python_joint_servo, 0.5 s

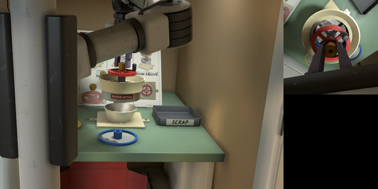R joints 51 104 -79 86 -76 101 -131, 786 -66 1050, 0 0 -100, -21 -98 0, 26. Torso joints 619. Base. Camera -232 -350 1221, 95 20 -25, 22 -97 6
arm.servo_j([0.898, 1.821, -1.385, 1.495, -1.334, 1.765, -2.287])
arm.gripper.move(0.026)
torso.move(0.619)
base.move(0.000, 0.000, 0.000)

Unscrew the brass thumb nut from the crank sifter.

arm.servo_j([0.894, 1.804, -1.369, 1.499, -1.350, 1.779, -2.893])
arm.gripper.move(0.037)
